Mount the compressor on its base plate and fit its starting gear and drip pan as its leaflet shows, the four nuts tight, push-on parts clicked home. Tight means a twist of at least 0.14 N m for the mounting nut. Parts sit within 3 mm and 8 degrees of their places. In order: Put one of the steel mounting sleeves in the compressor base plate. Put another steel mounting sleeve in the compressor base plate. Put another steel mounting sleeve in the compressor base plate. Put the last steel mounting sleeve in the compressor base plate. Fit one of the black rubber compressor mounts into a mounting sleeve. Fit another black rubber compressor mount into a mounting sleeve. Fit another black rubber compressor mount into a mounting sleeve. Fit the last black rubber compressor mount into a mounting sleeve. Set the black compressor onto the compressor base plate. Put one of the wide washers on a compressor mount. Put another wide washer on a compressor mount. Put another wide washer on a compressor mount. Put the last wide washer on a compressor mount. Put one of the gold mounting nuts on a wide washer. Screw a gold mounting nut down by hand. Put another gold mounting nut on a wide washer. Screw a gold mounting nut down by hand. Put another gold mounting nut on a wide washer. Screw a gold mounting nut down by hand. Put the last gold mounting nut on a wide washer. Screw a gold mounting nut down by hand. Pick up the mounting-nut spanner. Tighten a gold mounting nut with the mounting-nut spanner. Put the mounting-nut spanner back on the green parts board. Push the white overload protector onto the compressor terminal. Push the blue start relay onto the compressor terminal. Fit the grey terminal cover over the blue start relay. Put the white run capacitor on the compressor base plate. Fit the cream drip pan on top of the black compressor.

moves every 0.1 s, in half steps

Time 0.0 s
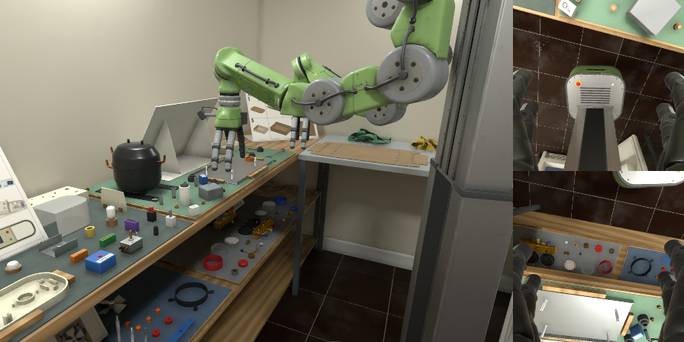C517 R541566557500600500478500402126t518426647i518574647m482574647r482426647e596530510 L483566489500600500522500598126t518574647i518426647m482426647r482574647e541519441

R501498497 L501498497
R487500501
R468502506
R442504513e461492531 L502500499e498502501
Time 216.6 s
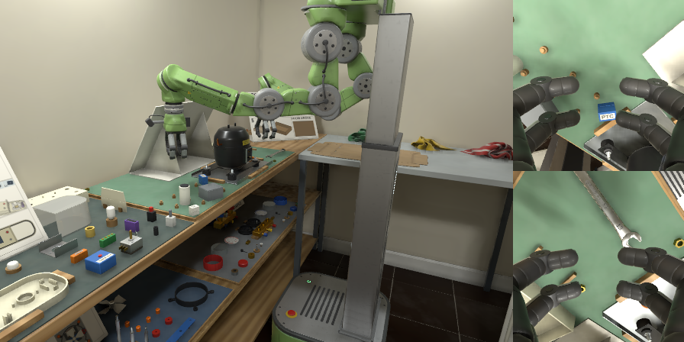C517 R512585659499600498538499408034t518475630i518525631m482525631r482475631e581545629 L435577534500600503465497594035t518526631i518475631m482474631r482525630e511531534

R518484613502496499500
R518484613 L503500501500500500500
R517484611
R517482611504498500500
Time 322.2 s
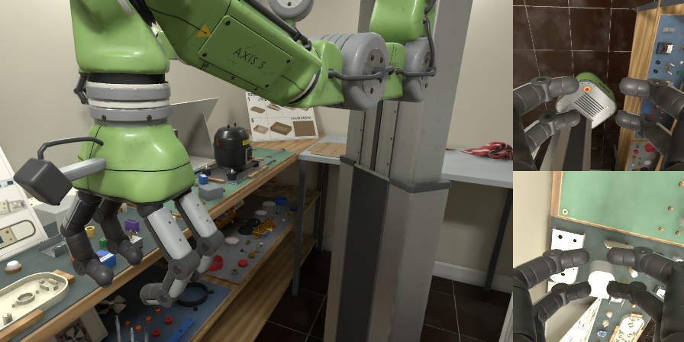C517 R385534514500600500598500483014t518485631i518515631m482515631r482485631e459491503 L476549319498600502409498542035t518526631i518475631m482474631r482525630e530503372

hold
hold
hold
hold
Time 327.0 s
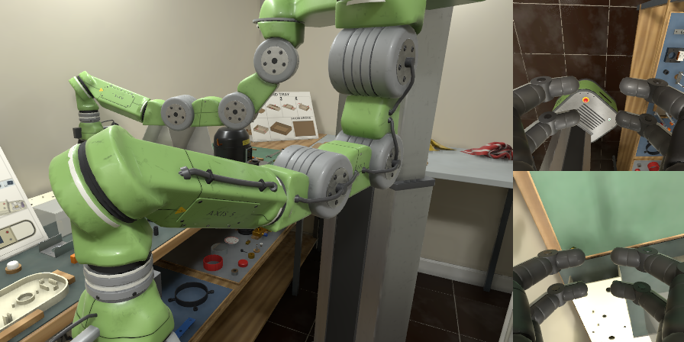C517 R372585521501600500574499433022t518481631i518519631m482519631r482481631e448536508 L469588323498600502409498542035t518526631i518475631m482474631r482525630e523542376

R473562523499588503500
R478550519499572503500
R486534513501552502500
R494516507501528502500
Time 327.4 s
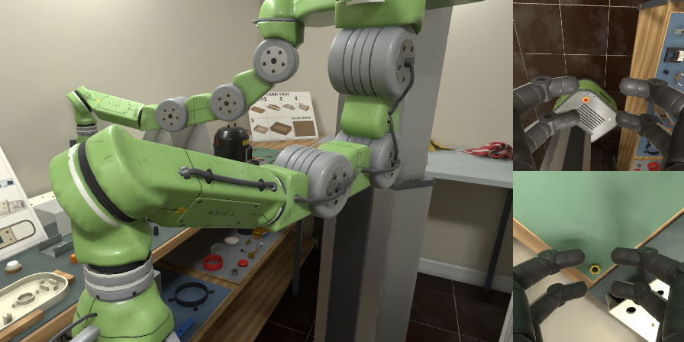C517 R368595525501600500535499406022t518481631i518519631m482519631r482481631e443537511 L469588323498600502409498542035t518526631i518475631m482474631r482525630e523542376

hold
R502500499501502502500
hold
hold
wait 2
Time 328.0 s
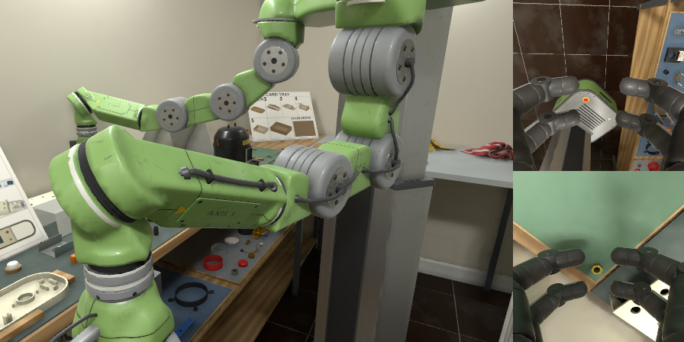C517 R368596525500600500534500406022t518481631i518519631m482519631r482481631e443538511 L469588323498600502409498542035t518526631i518475631m482474631r482525630e523542376

R504496500
hold
R504496500
hold
hold
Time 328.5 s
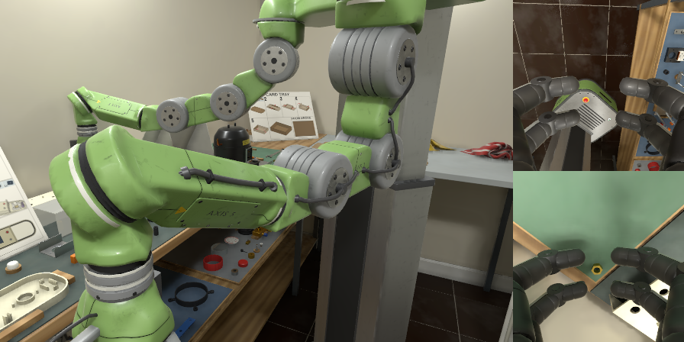C517 R368595525500600500534500406022t518481631i518519631m482519631r482481631e444538511 L469588323498600502409498542035t518526631i518475631m482474631r482525630e523542376

R501498497501516502500
R500498496501534502500
R500498496500536500500
R501496497498530501500
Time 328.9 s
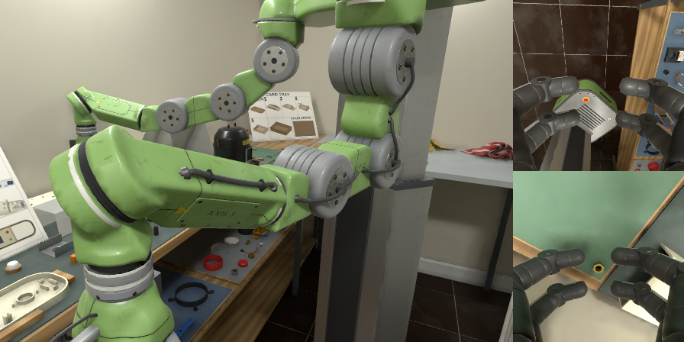C517 R367595524500600500513500401022t518481631i518519631m482519631r482481631e444538510 L469588323498600502409498542035t518526631i518475631m482474631r482525630e523542376

R501496497498518501500
R502498499
hold
hold
R503516501
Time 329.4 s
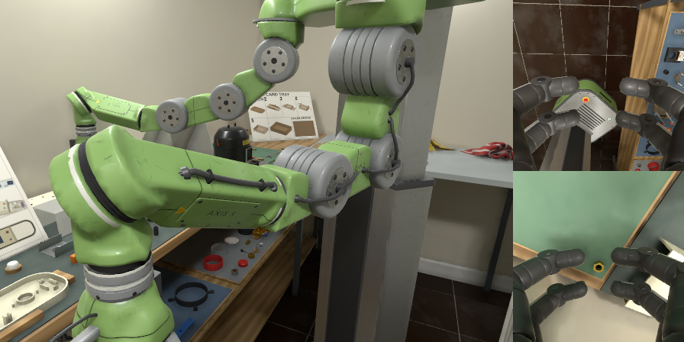C517 R367595524500600499508499400022t518481631i518519631m482519631r482481631e443538510 L469588323498600502409498542035t518526631i518475631m482474631r482525630e523542376

R503536501502498499500
R504544500
R504538500
R504522500
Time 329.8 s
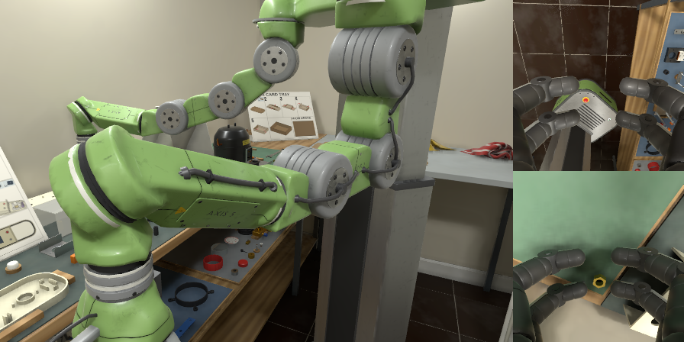C517 R367604524501600500509500400022t518481631i518519631m482519631r482481631e443540510 L469588323498600502409498542035t518526631i518475631m482474631r482525630e523542376

hold
R502498499
hold
hold
Rt500505500i500497500m500497500r500503500
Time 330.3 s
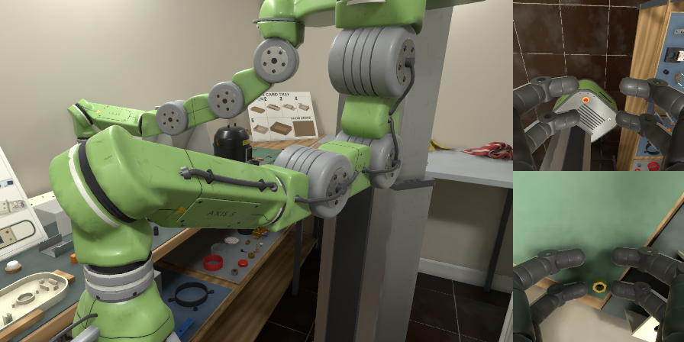C517 R367605524500600500509500400022t518481631i518519631m482519631r482481631e443540510 L469588323498600502409498542035t518526631i518475631m482474631r482525630e523542376

Rt500507500i500495500m500495500r500506500
Ri500495500m500495500
Ri500495500m500495500r500506500
Rt500503500i500494500m500495500r500506500
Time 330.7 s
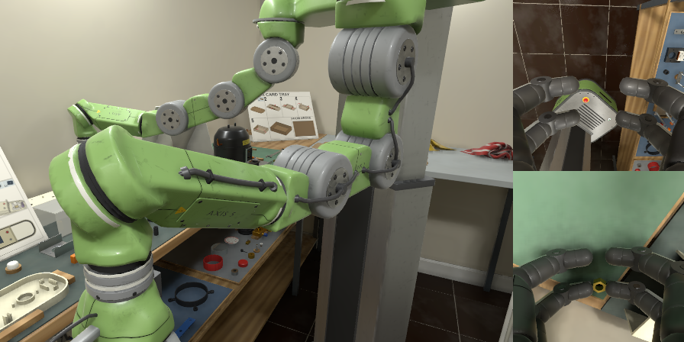C517 R367605524500600500509500400011t518488631i518514631m482514631r482486631e443540510 L469588323498600502409498542035t518526631i518475631m482474631r482525630e523542376

Ri500495500m500495500r500506500
Rt500503499i500494499m500500499r500500499
Rt500504500i500494500m500500499
Rt500504500i500495500
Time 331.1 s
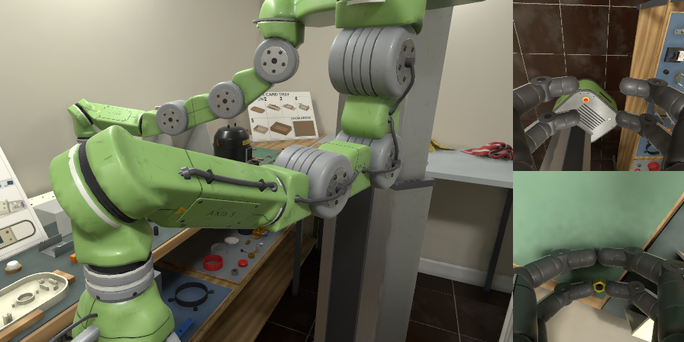C517 R367605524500600500509500400000t518492631i518507631m482514631r482487631e443540510 L469588323498600502409498542035t518526631i518475631m482474631r482525630e523542376

Rt500504500
Rt500500499i500498499m500498499r500502499
Rt500500498i500496497m500496498r500504498
hold
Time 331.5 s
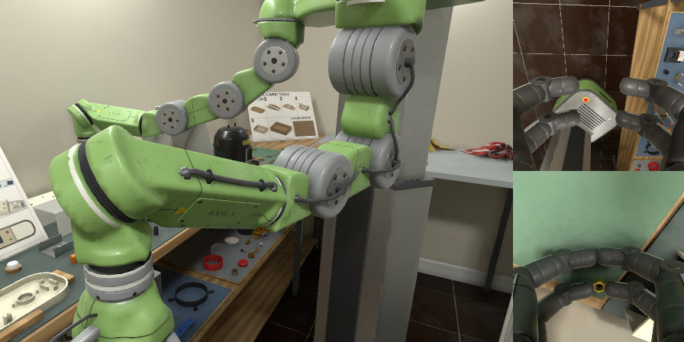C517 R367605524500600500509500400000t518492630i518505631m482513630r482488630e443540510 L469588323498600502409498542035t518526631i518475631m482474631r482525630e523542376

Rt500502499r500504499
R504500500m500496499r500504499
hold
hold
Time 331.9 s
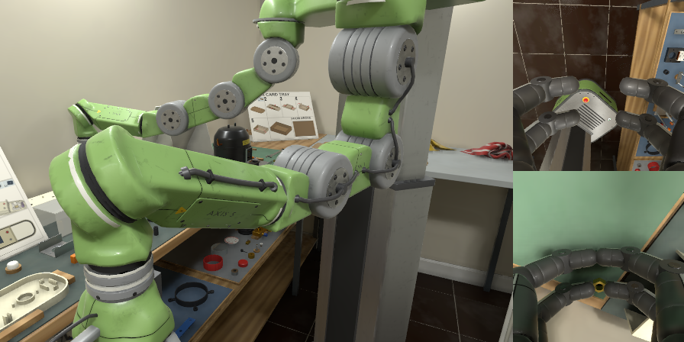C517 R367605524500600500509500400000t518492630i518505630m482513630r482488631e443540510 L469588323498600502409498542035t518526631i518475631m482474631r482525630e523542376

R502488499
R504476498500496500500
R510460484500480500500
R520450467500458500500
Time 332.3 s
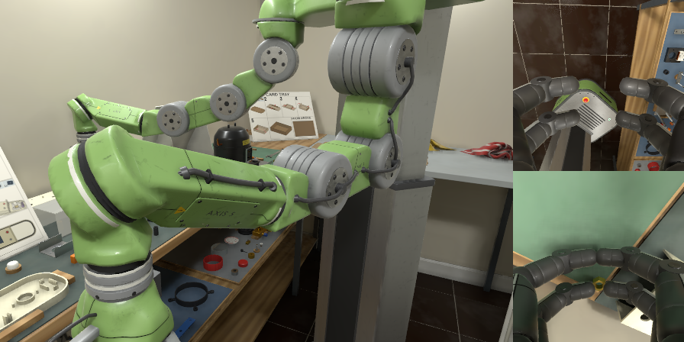C517 R368599523500600500519500402000t518492630i518505630m482512631r482488631e444540510 L469588323498600502409498542035t518526631i518475631m482474631r482525630e523542376

R531442442500434500500
R542436422500416500500
R547436413502410499500
R548438411501412497500
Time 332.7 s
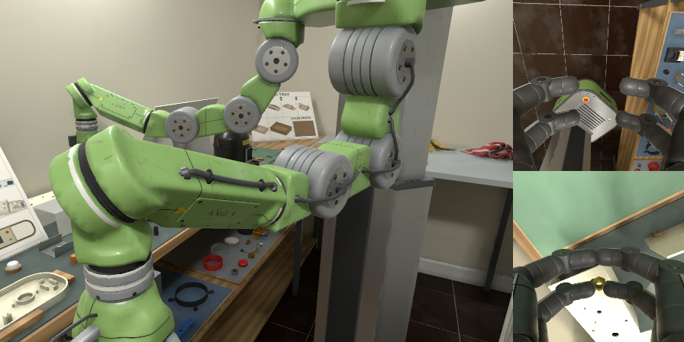C517 R377586507498600501570502429000t518492630i518505630m482512631r482488631e451544502 L469588322498600502409498542035t518526631i518475631m482474631r482525630e523542376

R547442409500418496500t500501499
R547444409498424496500
R548448406499426498500
R550450405499428498500
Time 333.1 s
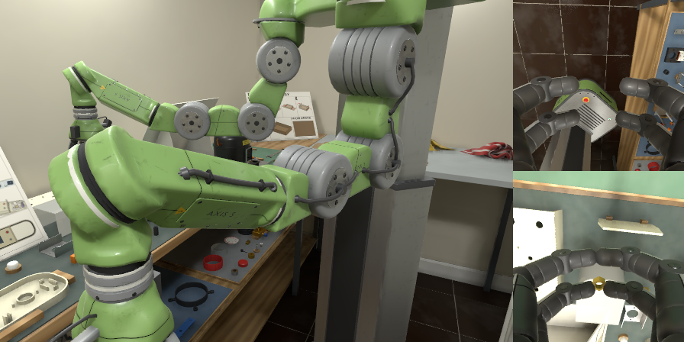C517 R386575487498600500597502477000t518492630i518505630m482512631r482488631e459539494 L469588322498600502409498542035t518526631i518475631m482474631r482525630e523542376

R551454403501428497500
R551458403501424497500
R551462403498420496500
R550466405498420496500
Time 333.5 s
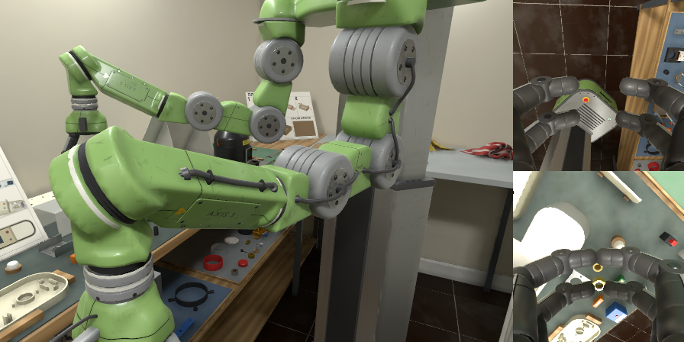C517 R396567467499600500595501532000t518492630i518505630m482512631r482488631e466531485 L469588322498600502409498542035t518526631i518475631m482474631r482525630e523542376

R542474424499434498500i500498499
R531484447499452498500
R516492473499474498500e508478490 Le497502499
hold
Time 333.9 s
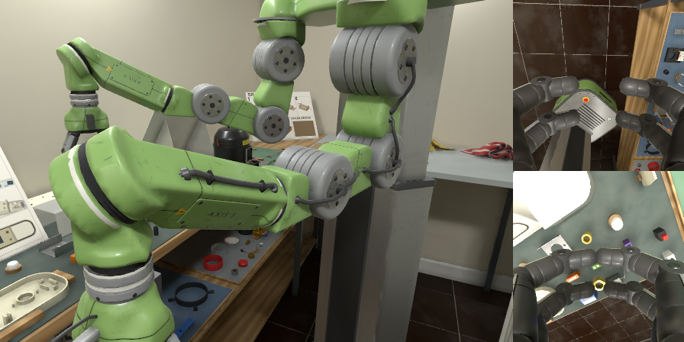C517 R401564457500600501581500558000t518492630i518505630m482512631r482488631e471526481 L469588322498600502409497541035t518526631i518475631m482474631r482525630e523542376

hold
hold
R503498501
hold
R503494501 L503494501
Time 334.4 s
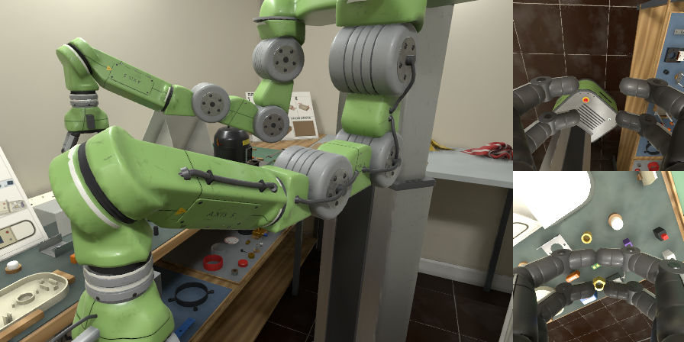C517 R401564457500600500581500558000t518492630i518505630m482512631r482488631e471525481 L469588322498600502409498542035t518526631i518475631m482474631r482525630e523542376

R501480502e497482499 L501480502e497480499
R501464502e497464499 L501464502e497462499
R501452502e497452499 L501452502e497450499
R503452503e497452499 L503452503e499452498
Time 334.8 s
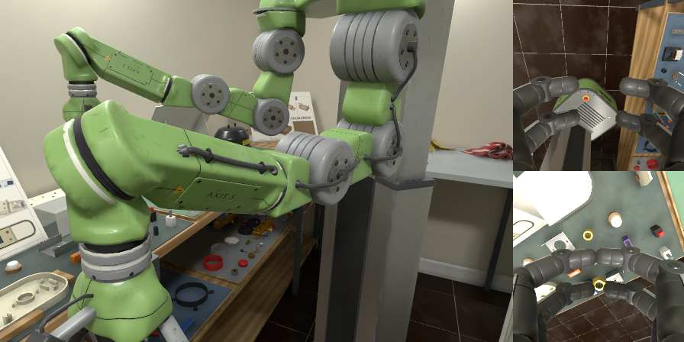C517 R401557457500600500581500558000t518492630i518505630m482512631r482488631e471519481 L469582322498600502409498542035t518526631i518475631m482474631r482525630e523535376

R503456503e497458499 L503456503e497458499
R503472501e497474499 L503470501e497474499
Le497490499
hold
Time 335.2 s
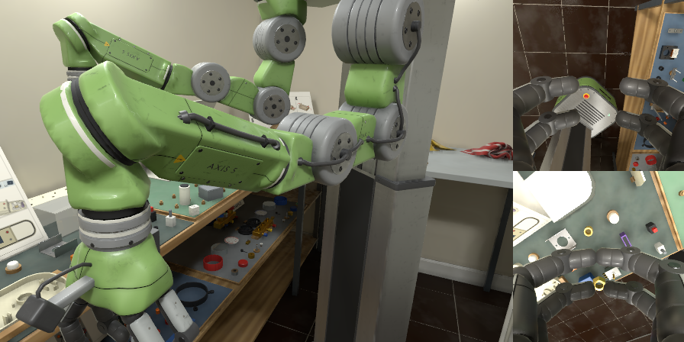C517 R401551457500600500581500558000t518492630i518505630m482512631r482488631e471513481 L469575322498600502409497542035t518526631i518475631m482474631r482525630e523529376

R501498502
L501498502
hold
hold
B498498495
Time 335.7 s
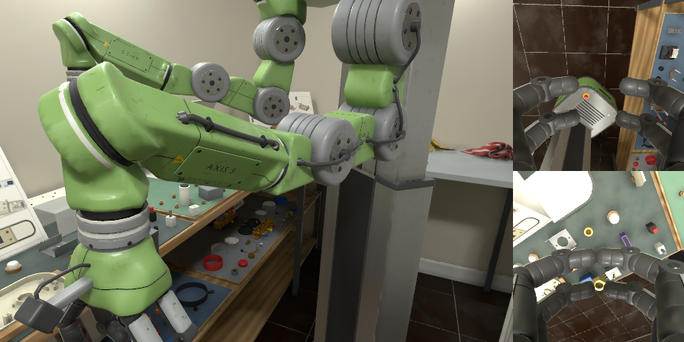C517 R401551457500600500581500558000t518492630i518505630m482512631r482488631e471512481 L469575322498600502409497542035t518526631i518475631m482474631r482525630e523529376

B495493485
B490488473
B486483462
B482479451
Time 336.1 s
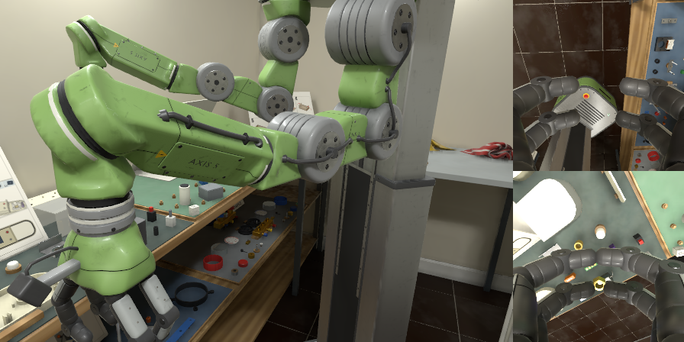C517 R403551468500600501584499554000t518492630i518505630m482512631r482488631e475512492 L463576330498600502411497546035t518526631i518475631m482474631r482525630e519529384

B478474442
B475471434
B473469429
B471468423
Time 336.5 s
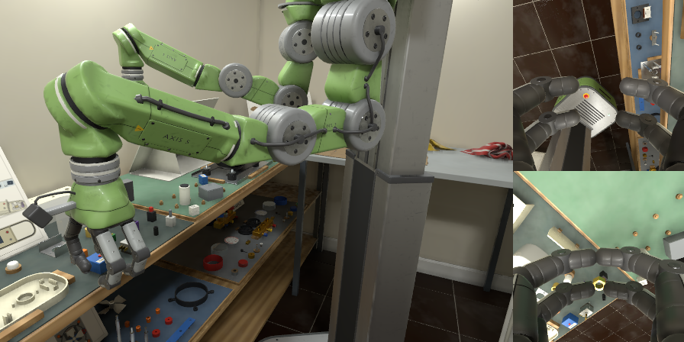C517 R415551515500600500594500535000t518492630i518505630m482512631r482488631e489512520 L446576367499600502423498564035t518526631i518475631m482474631r482525630e512529405

B469467421
B469466420
B469466421
B470467423
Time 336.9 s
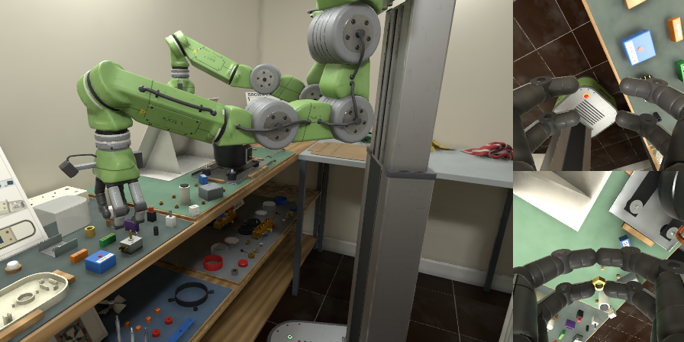C517 R440551563500600500599500512000t518492630i518505630m482512631r482488631e513512551 L436575412499600502440498580035t518526631i518475631m482474631r482525630e509529433

B472469427
B475472433
B478475442
B482479451
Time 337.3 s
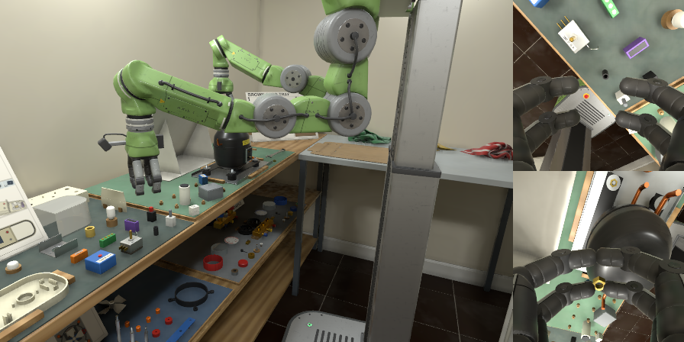C517 R470551598500600500600500492000t518492630i518505630m482512631r482488631e539513571 L436575451500600502457498590035t518526631i518475631m482474631r482525630e511529457

B486483461
B490488472
B494492483
hold
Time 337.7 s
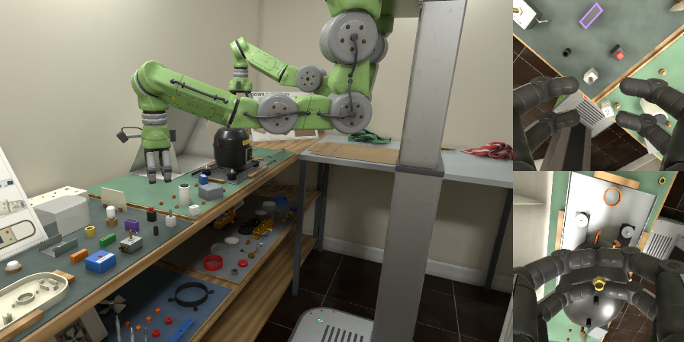C517 R486551611500600500599500484000t518492630i518505630m482512631r482488631e551513579 L439575468500600502465498594035t518526631i518475631m482474631r482525630e514529468

hold
hold
Rt500501499
hold
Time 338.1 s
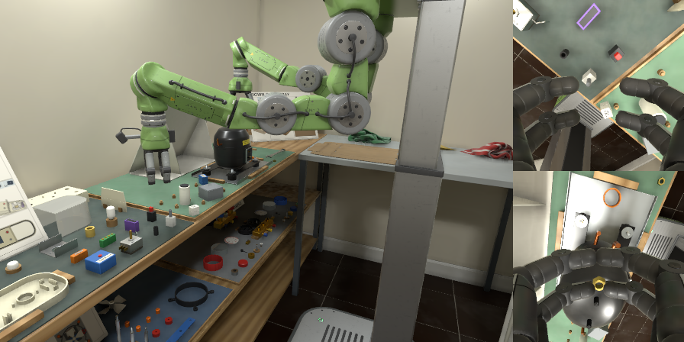C517 R485551611500600500599500483000t518492630i518505630m482512631r482488631e551512579 L438576468500600503465498594035t518526631i518475631m482474631r482525630e514529468

hold
hold
hold
hold
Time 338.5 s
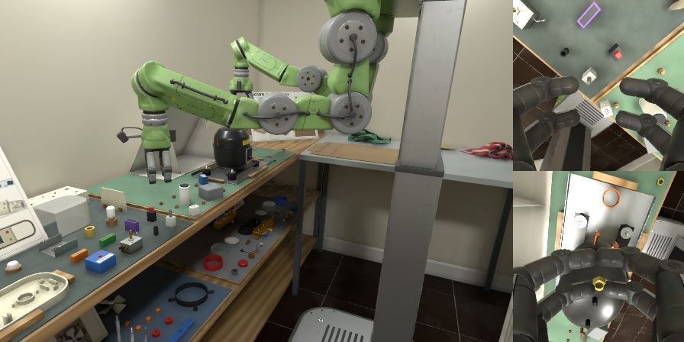C517 R485551611500600500599500483000t518492630i518505630m482512631r482488631e552512579 L438575468500600503465497594035t518526631i518475631m482474631r482525630e514529468

R485482487500472500500
R468468473500442500500e472472495
R454468451500420500500e460478489
R447484432500408500500
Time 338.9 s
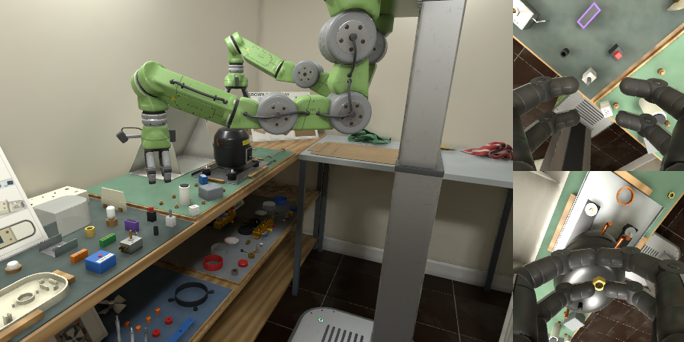C517 R479547606501600500598499519000t518492630i518505630m482512631r482488631e547508578 L438575468500600503465498594035t518526631i518475631m482474631r482525630e514529468

R447502416499406503500
R450518408499410503500
R452528408499408503500e467516465 Le498498501
R449532411499404503500e465516465
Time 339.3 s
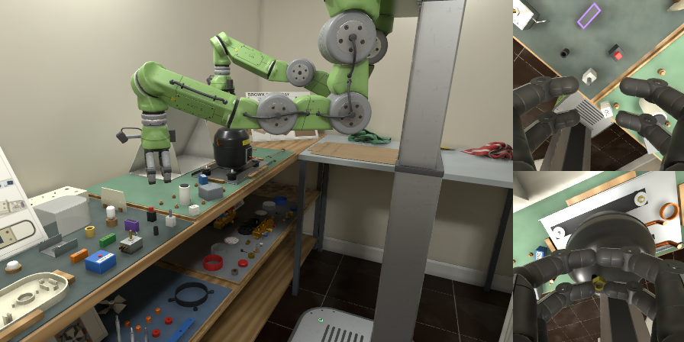C517 R468550587501600500564499577000t518492630i518505630m482512631r482488631e540508571 L438576468500600503465498594035t518526631i518475631m482474631r482525630e514529468

R449532422499404503500e464506468
R450532433499402503500
R452546447499406503500
R458564460499416503500
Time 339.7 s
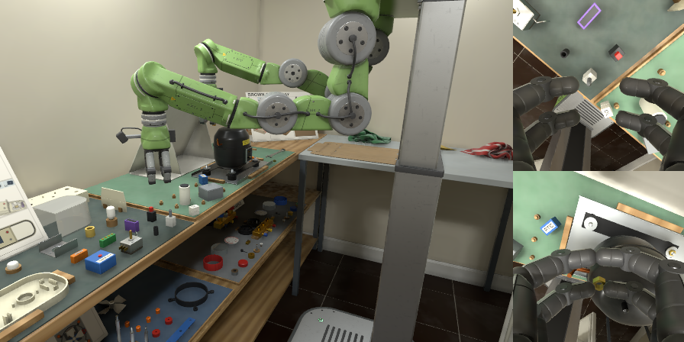C517 R456558572501600500498500600000t518492630i518505630m482512631r482488631e532508565 L438576468500600503465498594035t518526631i518475631m482474631r482525630e514529468

R471584474499438503500
R483600486499462503500
R493608494499480503500
R499606498499492503500
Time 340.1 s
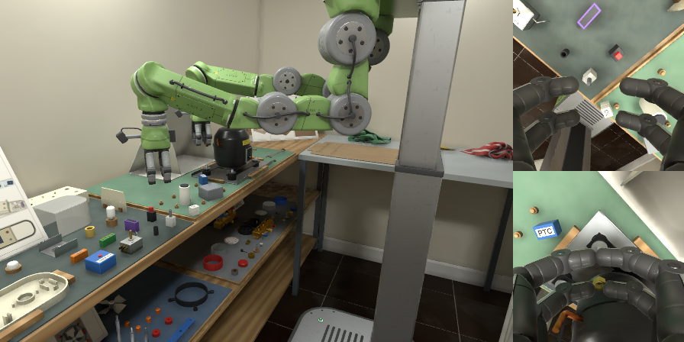C517 R451578568502600500465500594000t518492630i518505630m482512631r482488631e528516563 L438576468500600503465497594035t518526631i518475631m482474631r482525630e514529468

R503586501500498504500
R503562503
R503532503
hold
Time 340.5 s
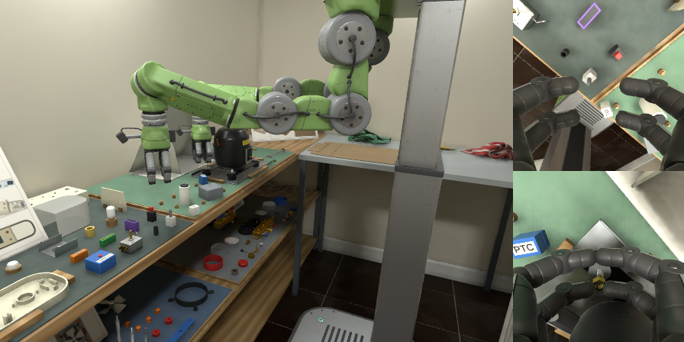C517 R451592568500600500464500593000t518492630i518505630m482512631r482488631e528523563 L438576468500600503465497594035t518526631i518475631m482474631r482525630e514529468

hold
Rt500502499
hold
hold
R503500503
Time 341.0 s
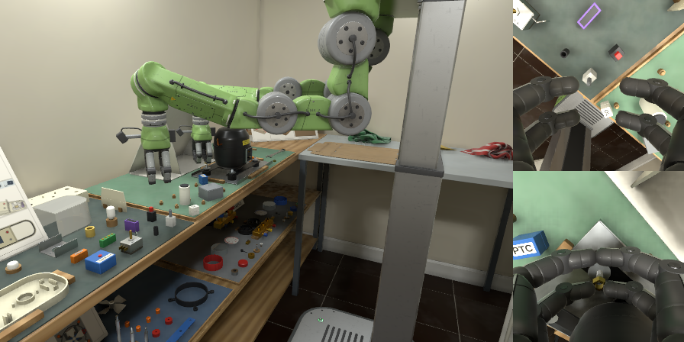C517 R451592568500600500465500593000t518492630i518505630m482512631r482488631e529523563 L438576468500600503465497594035t518526631i518475631m482474631r482525630e514529468

R504500505
hold
hold
Re494510501
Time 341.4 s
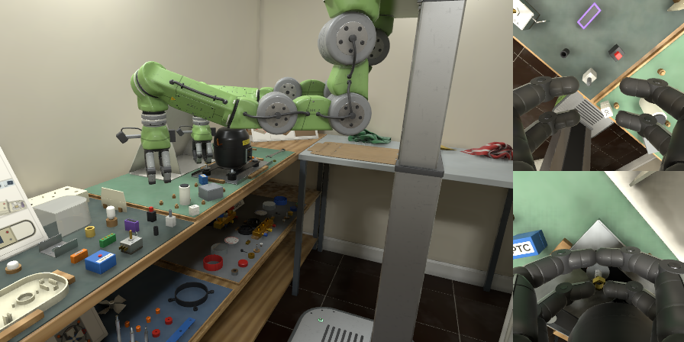C517 R451592568500600500465500594000t518492630i518505630m482512631r482488631e529523563 L438576468500600503465497594035t518526631i518475631m482474631r482525630e514529468

hold
R502500499499500498500
R501506497500500496500
R502512499500500496500
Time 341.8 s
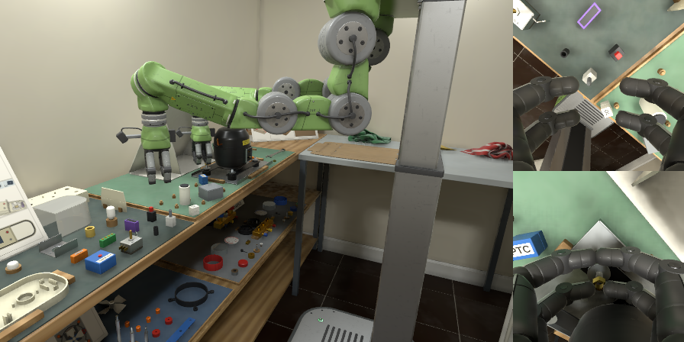C517 R451593568502600500465500594000t518492630i518505630m482512631r482488631e527523563 L438576468500600503465497594035t518526631i518475631m482474631r482525630e514529468

R502514499501500497500
R503510501
R504504500
Rm500497498
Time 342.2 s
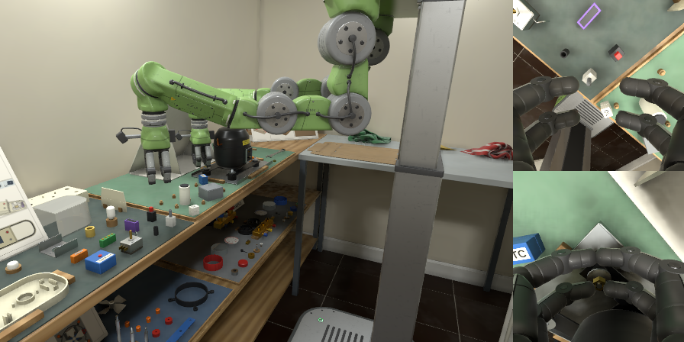C517 R451595568503600501465500594000t518492630i518505630m482512631r482489631e526523563 L438576468500600503465497594035t518526631i518475631m482474631r482525630e514529468

Rt500501499
hold
Ri500499499r500502499
Rt500497500i500504500m500499499r500500499
Rt500493501i500509501m500502500r500497500
Rt500493501i500510501m500503500r500496500
Ri500507500m500503500
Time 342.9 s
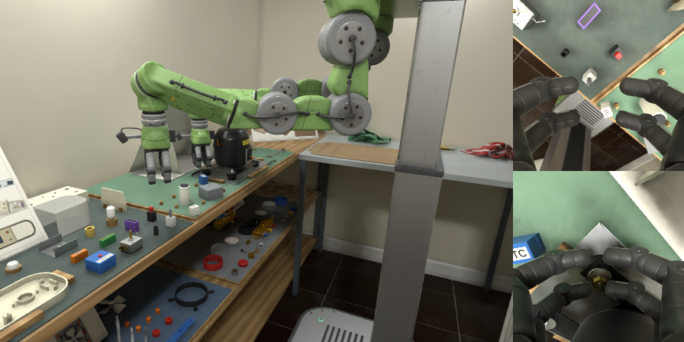C517 R451595568503600501465500594012t518485631i518513631m482514631r482486631e526523563 L438576468500600503465497594035t518526631i518475631m482474631r482525630e514529468

hold
hold
Ri500501500
R498502495500500496500
R487508482504500489500
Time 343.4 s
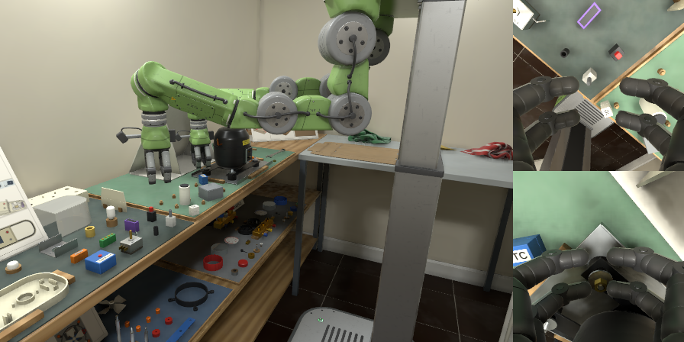C517 R450596567505600501465501594015t518484631i518515630m482516631r482485631e525522563 L438575468500600503465497594035t518526631i518475631m482474631r482525630e514529468

R500506485505500487500
R531502501e516526497
R545502522e539550509
R530502533m500496498
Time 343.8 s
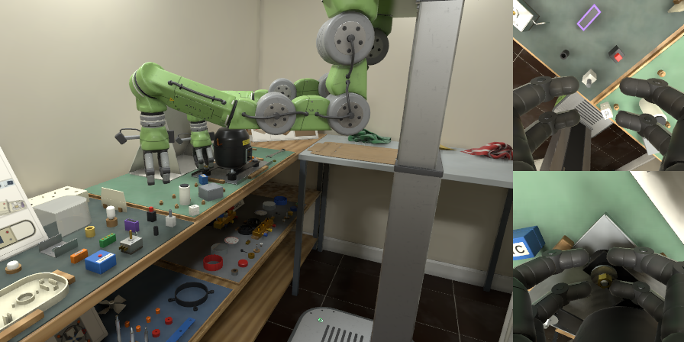C517 R454597568510599503464501593015t518484631i518516630m482517631r482485631e525524562 L438576468500600503465497594035t518526631i518475631m482474631r482525630e514529468

R492496526m500496498
R462498504m500499500
R458498484
R478496470
